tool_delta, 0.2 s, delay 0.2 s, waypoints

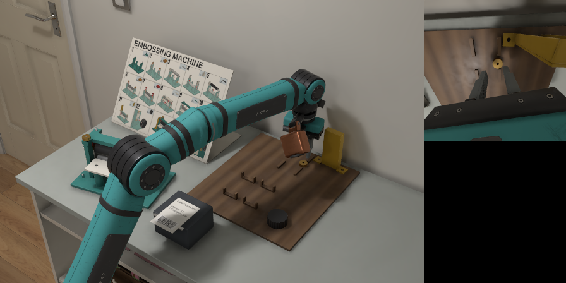R 236 1054 1418, -1 100 0, 89 0 -45, 33. Base. Camera 1117, -2 58 81, 100 3 0

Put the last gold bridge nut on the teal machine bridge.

R504509518500500501500 B501500500
